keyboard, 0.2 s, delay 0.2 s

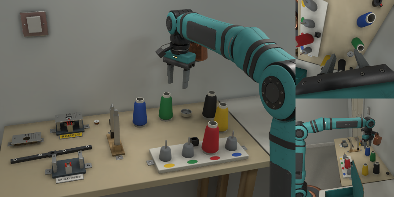R 116 545 1157, 0 100 -1, -75 1 66, 56. Camera 734, 1 47 88, 100 -1 0

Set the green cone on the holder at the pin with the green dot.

> a8 f20 w15 e5
